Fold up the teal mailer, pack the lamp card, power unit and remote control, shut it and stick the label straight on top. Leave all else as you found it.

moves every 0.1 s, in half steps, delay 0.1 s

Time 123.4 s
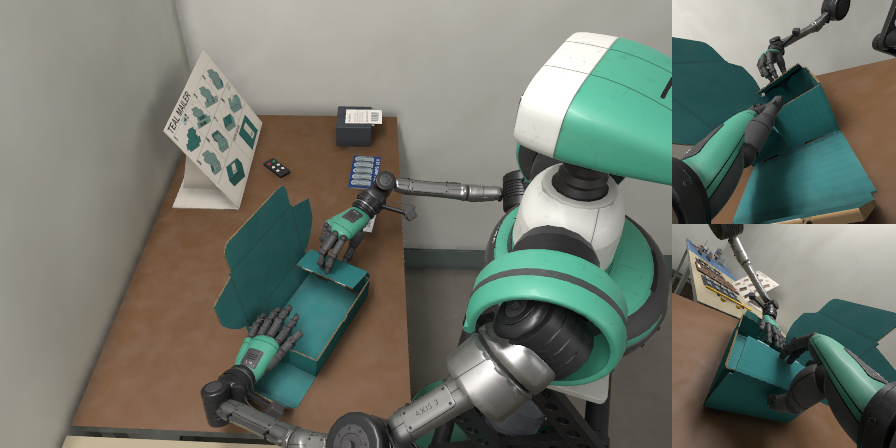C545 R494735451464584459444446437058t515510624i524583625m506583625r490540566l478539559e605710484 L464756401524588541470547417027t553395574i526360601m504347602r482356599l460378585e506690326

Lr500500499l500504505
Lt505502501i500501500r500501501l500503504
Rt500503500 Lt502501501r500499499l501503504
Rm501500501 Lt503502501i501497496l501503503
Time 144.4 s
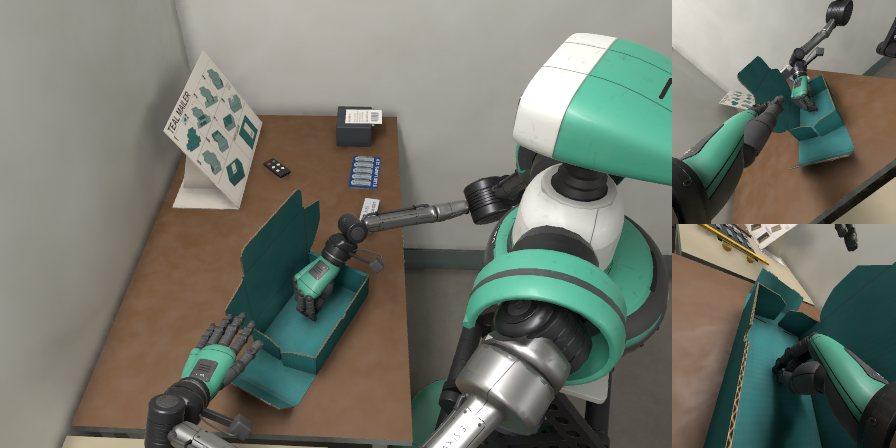C545 R480753430486598488427482434000t517557618i526548623m506543621r491540560l479540554e583710477 L449717368507595530479531407028t555396574i526360601m504347602r482355598l461379588e510667297

Rt503524483i493487493m499489493r500501497l500501498 Lt504502501i500499498
Rt504521485i495487493l500501498 Lt520521513i500506506m501507507r500511510l500501500
Ri496485492m499492495 Lt520551532i498522518m501522517r502550523l502523514
Rr499501499l500501498 Lt497579545i498525518m502538521r506591503l512563510
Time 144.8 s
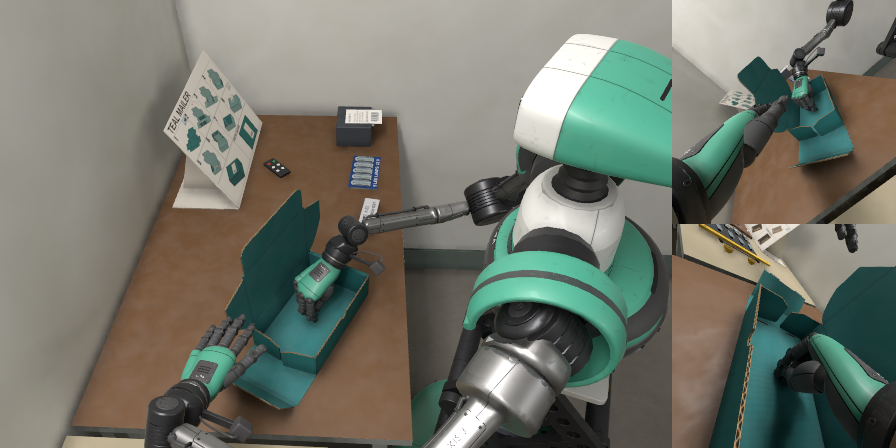C545 R481753429486598488427482434000t515560617i523548623m505540619r491541557l479541552e583711477 L449716367507595530478531407039t573415587i526368609m505355610r483371611l461384593e510667297

Lt452591538i498525514m501538515r507589464l517577479
Rt504521486i496486493m499493495r499501499 Lt445566521i499516508m501525507r505553447l513555460
Rt504520486i497486492m498493495r500501499 Lt456540503l508519464
Rm498494494 Lt481518497l504502485
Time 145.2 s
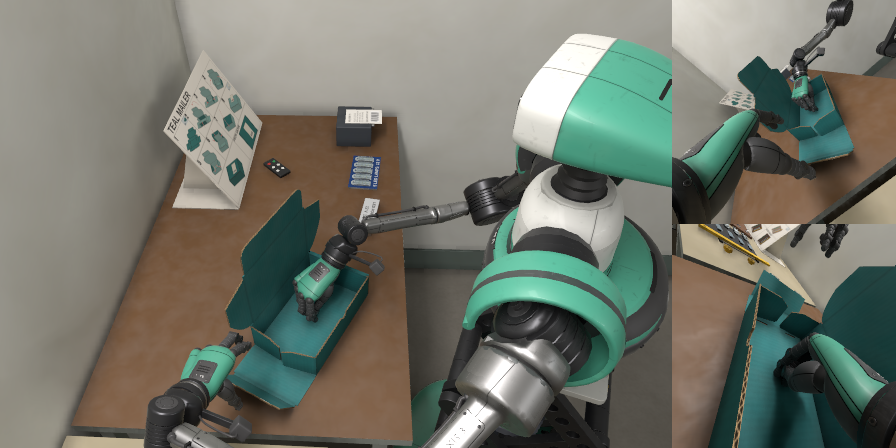C545 R481753429487598488427482434000t515560617i523548623m505540619r490542556l478542551e583711477 L449716367507595530478531407096t524504626i524393624m506393625r490460570l478461567e510667297

Rt504519486i498487491r500501499 Lt491508497r500500496l502500494
Rt504512493i500491494m498499498r500501498l500501499 Lt496503499l501500496
Rt503505498i502496498m498503501l500501498 Le504520504
Rt500498502i503501502m498507503r500501498 Le508538509
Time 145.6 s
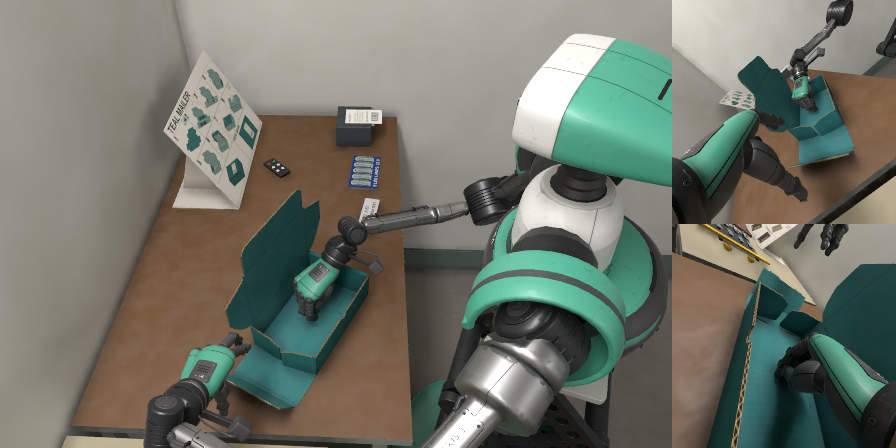C545 R480754430487598488427482434000t518561617i524545619m505541618r490543555l478543549e583710477 L449716368507595530478531407096t515512623i524394624m506393625r490460566l478461560e511668298

Rt497489506i502505504m498509504r500501498l499501498 Le510546513
Rt499483507i502508504m499510504r499501499l500500501 Le510546516
Rr500500503l501498503 L500502500e511548520
Ri503507504m500505502r500499505l502498504 Le511550526
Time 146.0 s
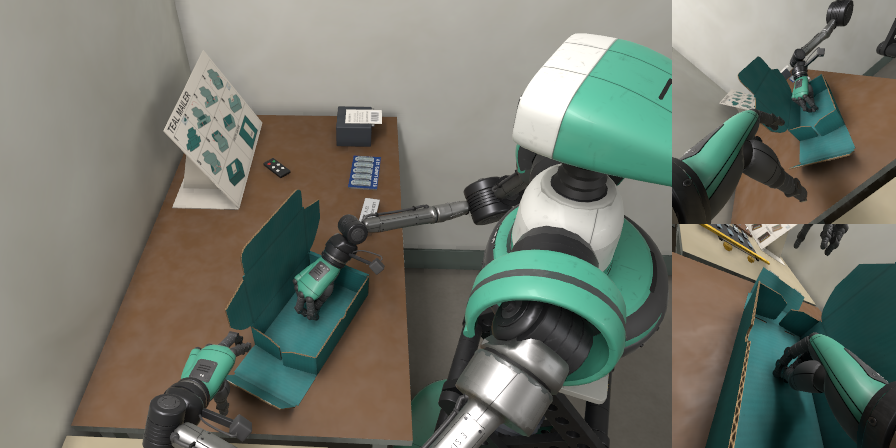C545 R481753430487598488427482434000t515557620i524546621m504547620r490544554l477543549e583710477 L449716368507595530478531407096t515512623i524394624m506393625r490460566l478461560e513678301

Rt499487505r500498505l501498504 Le509552530
Ri504507504l501499503 L499502499e508552537
Rt498488504r500499502 Le508552543
Ri505507504 Le505548548
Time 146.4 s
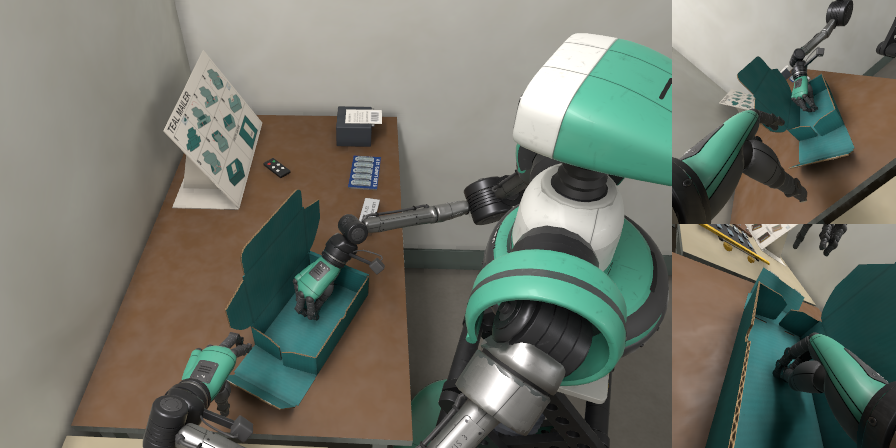C545 R481753430487598488427482434000t515556620i524546621m504547620r490542559l479541554e583710477 L449716367506595530478531407096t515512623i524394624m506393625r490460566l478461560e515688308

Rt497488504r500500501l500500501 L499504501e505548554
Rt497488504 L500502503e502544559
Ri505508504 Le500536561
Rt496488504 L499500501
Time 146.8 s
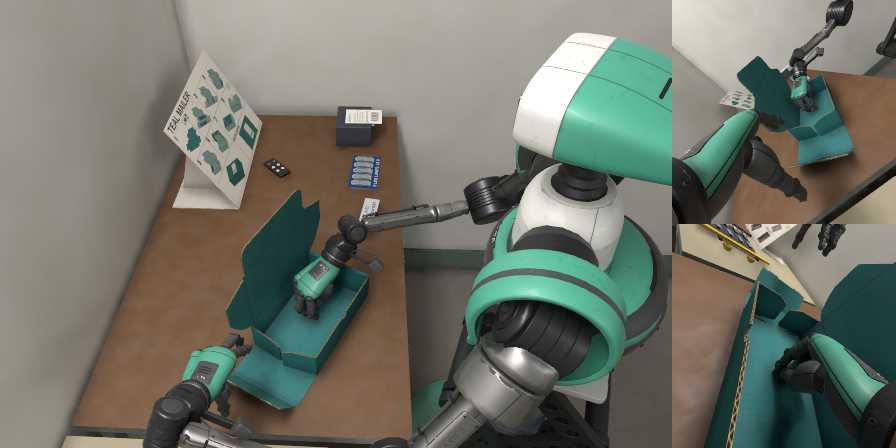C545 R481753430487598488427482434000t516555620i525545622m504547619r490542560l478541554e583710477 L449716368506595530479531407096t515512623i524394624m506393625r490460566l478461560e516697319

Rt496488503i506508504
L499502499499500499500
Rt495489503
hold
L499504501503502500500t500496501i500504501m500504500
